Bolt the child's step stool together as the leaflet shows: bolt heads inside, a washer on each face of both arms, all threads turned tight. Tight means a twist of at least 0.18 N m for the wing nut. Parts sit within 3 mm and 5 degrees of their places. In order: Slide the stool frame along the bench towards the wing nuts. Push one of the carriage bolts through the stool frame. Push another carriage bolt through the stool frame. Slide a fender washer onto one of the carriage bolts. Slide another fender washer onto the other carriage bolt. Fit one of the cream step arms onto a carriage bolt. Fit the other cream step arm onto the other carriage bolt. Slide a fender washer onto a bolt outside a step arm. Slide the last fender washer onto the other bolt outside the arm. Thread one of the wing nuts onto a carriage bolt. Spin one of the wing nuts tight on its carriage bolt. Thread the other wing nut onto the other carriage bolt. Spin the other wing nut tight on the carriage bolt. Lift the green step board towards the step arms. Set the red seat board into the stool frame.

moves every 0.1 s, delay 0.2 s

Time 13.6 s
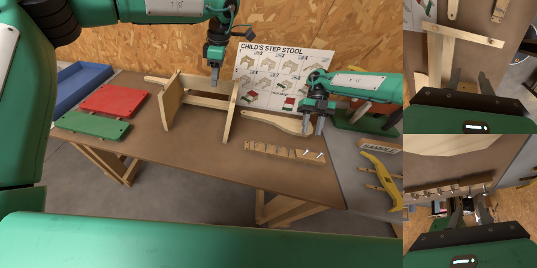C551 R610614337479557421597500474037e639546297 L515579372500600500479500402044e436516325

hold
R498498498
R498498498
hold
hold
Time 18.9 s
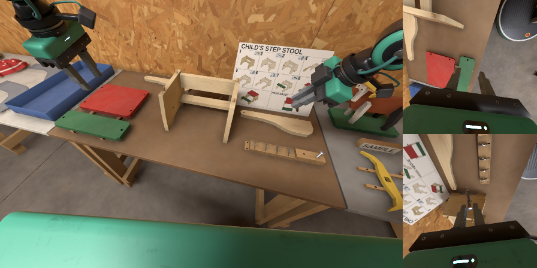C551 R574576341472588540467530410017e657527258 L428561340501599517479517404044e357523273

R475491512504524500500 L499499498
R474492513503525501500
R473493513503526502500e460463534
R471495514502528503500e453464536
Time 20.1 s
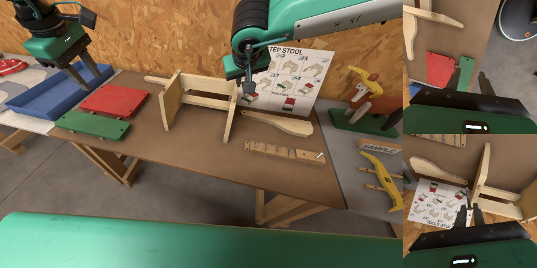C551 R535573360522586547403522506017e600496299 L428561339501599517479517404044e358523273

R464516514496531515500
R466518512496530516500
R467521511496530517500
R468523511495530518500
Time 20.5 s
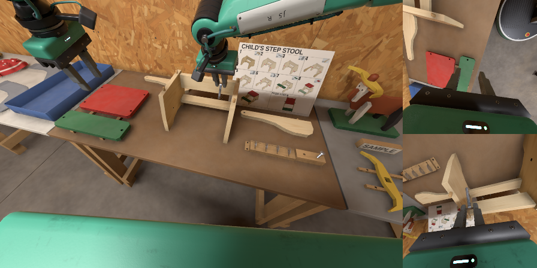C551 R519579367523592530413506549017e584503309 L429561339501599517479517404044e358523272

R469525511494529520500
R470526510495527520500
R472528509495527521500
R474529508494526522500
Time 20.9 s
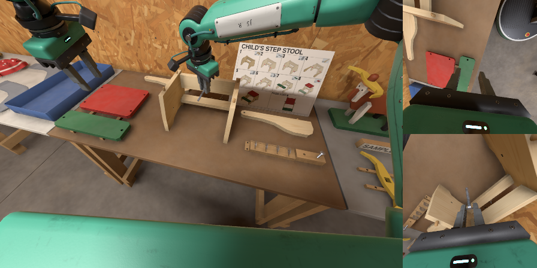C551 R505590372507598516442491581017e578514317 L429561339501599517479517404044e358523272

R477531507494526523500
R479532507494526523500e510530510
R481534505494525524500e511527508
R482536505494524525500e513531508
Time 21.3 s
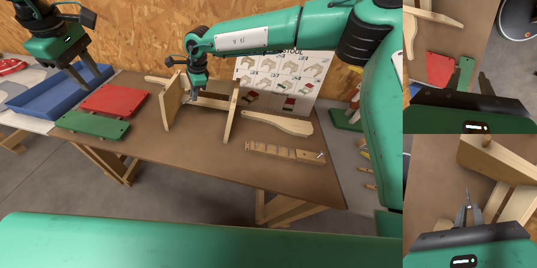C551 R494603375481598509481487597017e581526322 L429561339501599517479517404044e358523272

R484542504494523526500
R487543503495521524500
R493529501497513516500
R498509499499505506500
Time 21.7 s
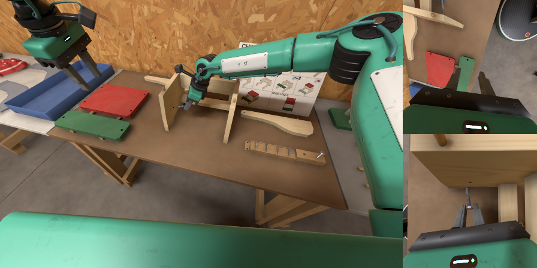C551 R486619378452587512518496598017e587540325 L429561339501599517479517404044e358523272

R500499498
hold
hold
hold
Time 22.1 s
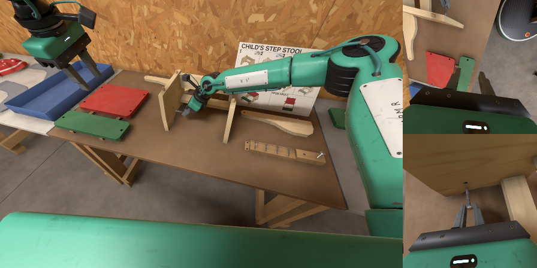C551 R485624378445582515526500596017e588542325 L428561339501599517479517404044e358523272

hold
hold
R502499499 L502498498
hold
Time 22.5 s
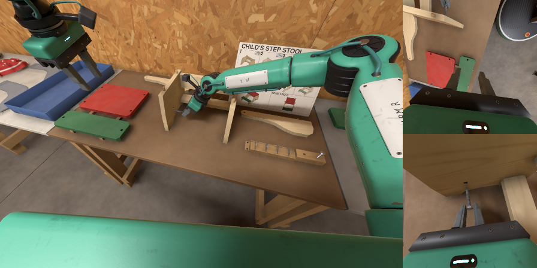C551 R485624378445582515526500597017e588542325 L429561339501599517479517404044e358523272

R502499499 L503499499
L502499499
hold
hold
R500495499
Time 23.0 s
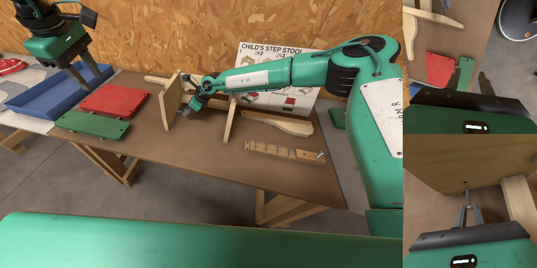C551 R485625378445582515526500597017e588542325 L429561339501599517479517404044e358523273

R499492499501500500500
R499490500
R499492500
R499494499
hold
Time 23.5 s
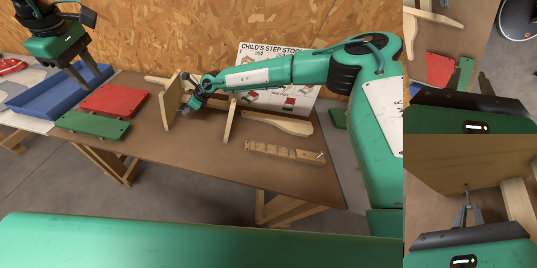C551 R485622379445582515526499597017e588540325 L429560339501599517479517404044e358523273

hold
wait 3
R500500500500500499500
R498500500
R497499500
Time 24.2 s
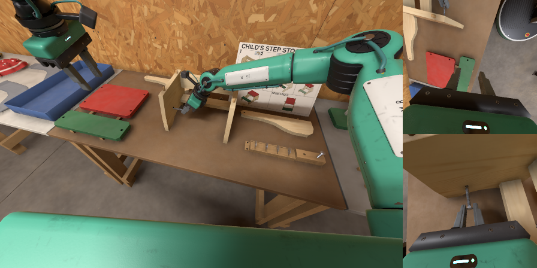C551 R484621379445582515526499597017e587540325 L429560339501599517479517404044e358523273

R497499500
R497498500
R497499500
hold
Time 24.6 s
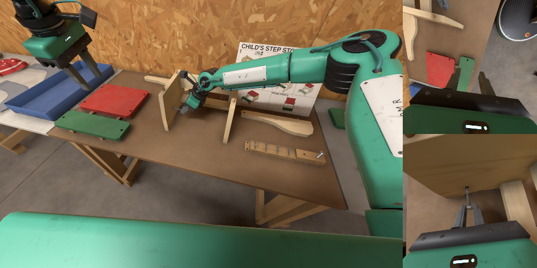C551 R483621379446583515526499597017e585540325 L429560339501599517479517404044e358523273

hold
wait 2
R502499498
R504499497
R505499498
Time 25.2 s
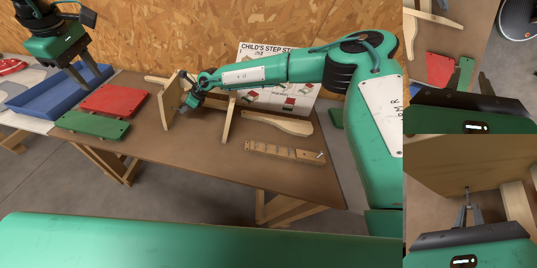C551 R482621379446583515526499596017e585540325 L429560339501599517479517404044e358523273

hold
hold
hold
hold
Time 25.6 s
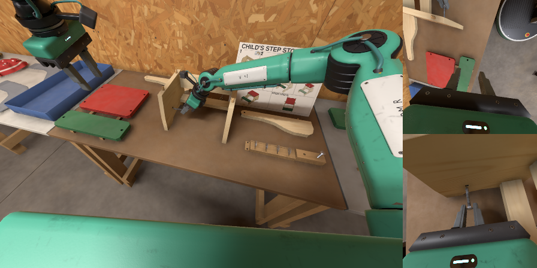C551 R484621379446583515526499597017e586540325 L429560339501599517479517404044e358523273

R500499499500501500500
R500499499500502500500
hold
hold
hold
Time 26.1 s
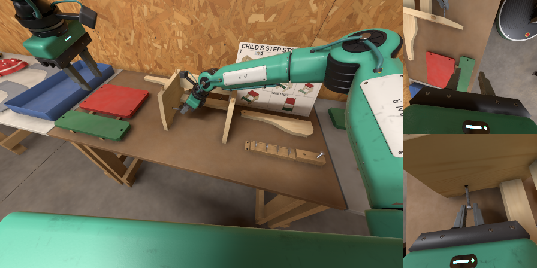C551 R483621379446583516528499596017e586539325 L429560339501599517479517404044e358523273

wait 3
R500498500500500501500
R498498500
R497499500
R496499499
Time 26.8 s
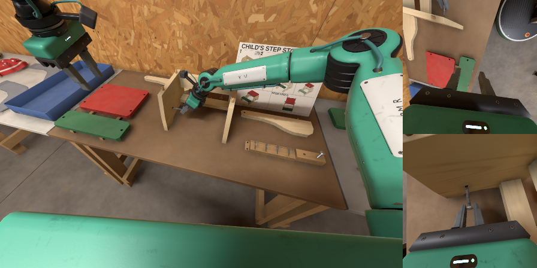C551 R483621379446582516528500596017e586540325 L429560339501599517479517404044e358523273

R496499500
hold
hold
hold
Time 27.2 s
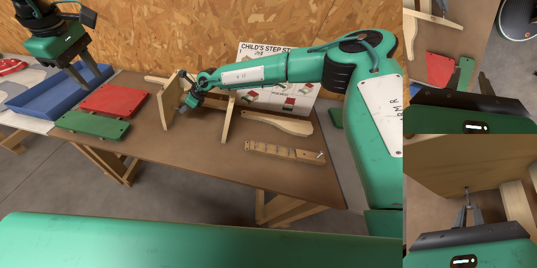C551 R482621380446583516528500596017e584540325 L429560339501599517479517404044e358523273

hold
hold
R502499497
R503499497
R504499497
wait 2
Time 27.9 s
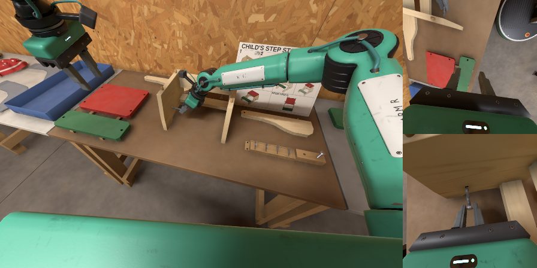C551 R482621379446582516528500596017e585540325 L429561339501599517479517404044e358523272

hold
hold
R501498500501500500500
R501497500
hold
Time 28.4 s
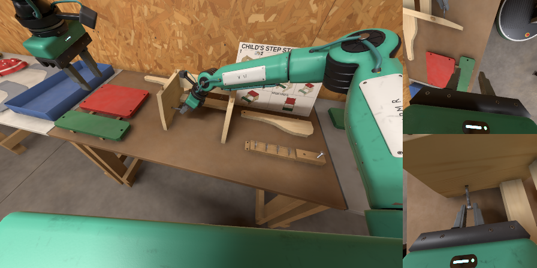C551 R483621379446582516528499596017e585540325 L429560339501599517479517404044e358523273

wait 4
R500499499
R499499499500501499500
R497499499
R496498500
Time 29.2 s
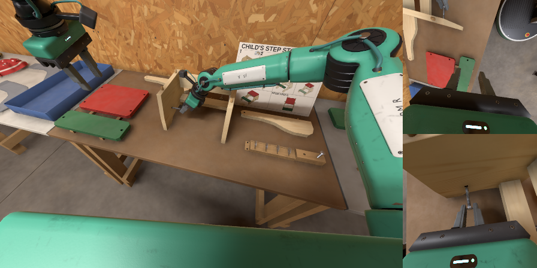C551 R482621380446583517528499596017e585539325 L429560339501599517479517404044e358523273

R497499500
R498499500
R499499499
hold
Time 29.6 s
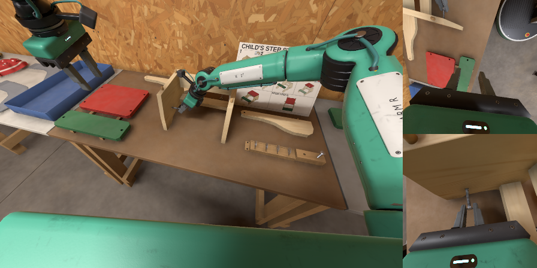C551 R481621380447583517528499596017e583539325 L429561339501599517479517404044e358523273

hold
hold
hold
R493499501
R486499504
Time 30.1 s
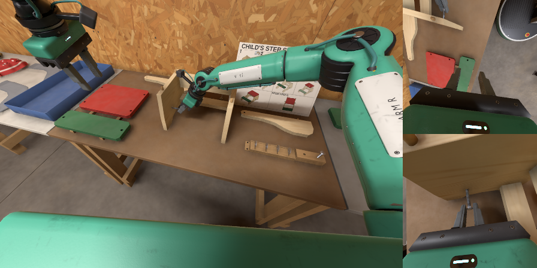C551 R480621380447583517529499596017e582539325 L429560339501599517479517404044e358523273

R481500505
R483499504
R489499501
R497499500500500501513
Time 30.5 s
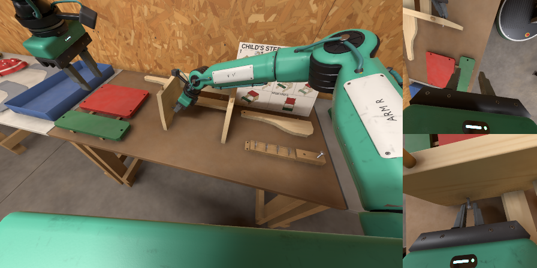C551 R473621382447583517528499596017e576541326 L429561339501599517479517404044e358523272

hold
R502498499500500500500
hold
R501499498
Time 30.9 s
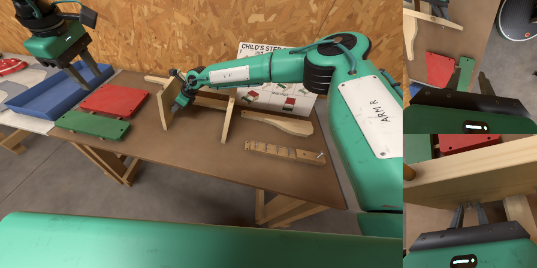C551 R472621382446583517528499596030e575541327 L429560339501599517479517404044e358523273

R507499497
R513498496
R516498495
R515498495
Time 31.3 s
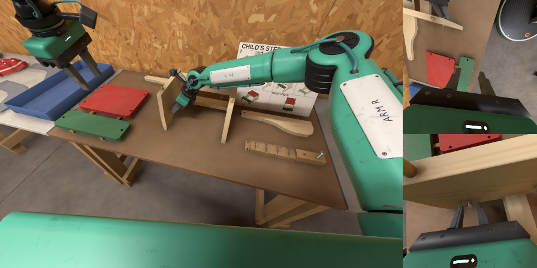C551 R475621382447583517528499596030e578540326 L429561339501599517479517404044e358523273

R510499496
hold
hold
R500499499500500500470
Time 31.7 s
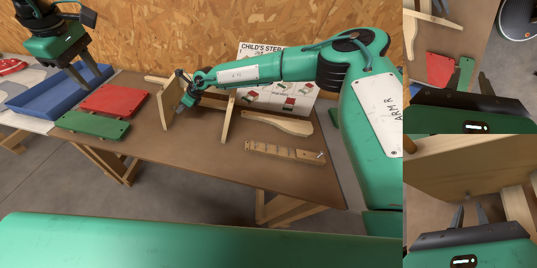C551 R479621381447583517528499596030e581539326 L429560339501599517479517404044e358523273

hold
hold
hold
R500499499
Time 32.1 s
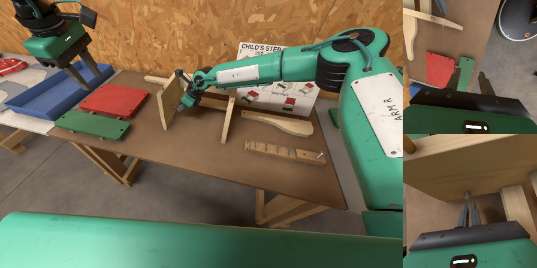C551 R479621381447583517529499596000e581540326 L429560339501599517479517404044e358523273

R494499501
R489499502
R489499502
R492499501
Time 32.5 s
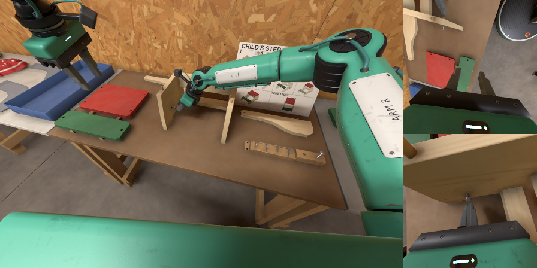C551 R476621382447583517528499596000e578540326 L429560339501599517479517404044e358523273

R494499501
R495499501
hold
hold
